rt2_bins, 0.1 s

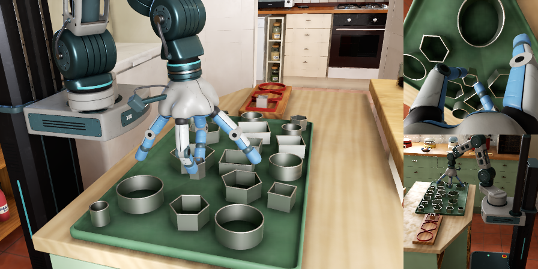R 464 -292 72, 8 0 -100, -2 100 0, 28, tips 0 -24 157, 114 0 146, 0 23 157, -114 0 147. Base. Camera 673 -891 383, -29 88 -38, 95 30 -3

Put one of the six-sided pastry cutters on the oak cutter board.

0 129 139 135 128 129 131 233 128 128 128 126 128 129 128 128 128 130 128 129 128 128 128
